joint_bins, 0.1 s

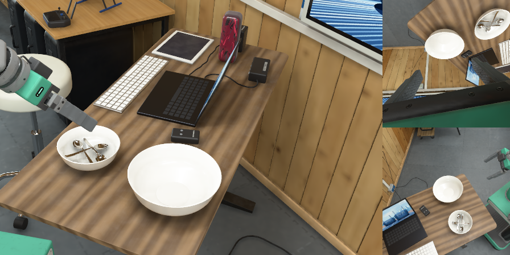R joints -86 -55 19 104 64 64 140, 248 219 378, 43 48 -77, -82 57 -10, 110. Torso joints 497. Camera 565 -477 908, -9 80 -60, 98 16 7

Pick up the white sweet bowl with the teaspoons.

119 130 127 134 130 123 121 208 128
